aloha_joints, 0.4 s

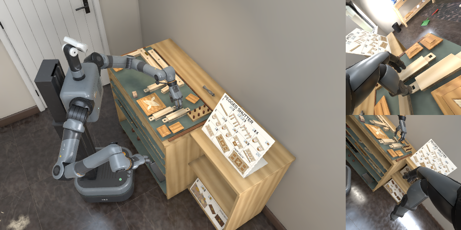R joints -21 56 46 125 97 -94 -34, 372 -450 1005, 1 -1 -100, 70 72 0, 96, tips 17 -13 122, 29 106 123, 6 107 125, -18 107 121. L joints 42 44 -38 105 68 -69 -9, 591 78 917, 1 1 -100, -49 87 0, 53, tips 17 -12 124, 27 -82 125, 6 -82 125, -13 -40 67. Torso joints 627. Base. Camera 534 -1190 2294, 2 65 -76, 100 -4 0
[0.735, 0.772, -0.655, 1.837, 1.184, -1.212, -0.155, 0.55, 0.017, -0.012, 0.124, 0.027, -0.082, 0.125, 0.006, -0.082, 0.125, -0.013, -0.040, 0.067, -0.368, 0.973, 0.811, 2.179, 1.692, -1.648, -0.590, 1.00, 0.017, -0.013, 0.122, 0.029, 0.106, 0.123, 0.006, 0.107, 0.125, -0.018, 0.107, 0.121, 0.627, 0.000, 0.000, 0.000]

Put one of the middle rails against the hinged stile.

[0.815, 0.664, -0.719, 1.721, 1.134, -1.195, -0.136, 0.55, 0.017, -0.012, 0.124, 0.027, -0.082, 0.125, 0.006, -0.083, 0.125, -0.013, -0.040, 0.066, -0.367, 0.974, 0.812, 2.180, 1.694, -1.648, -0.587, 1.00, 0.017, -0.013, 0.122, 0.029, 0.106, 0.124, 0.006, 0.107, 0.125, -0.018, 0.107, 0.121, 0.627, 0.000, 0.000, 0.000]
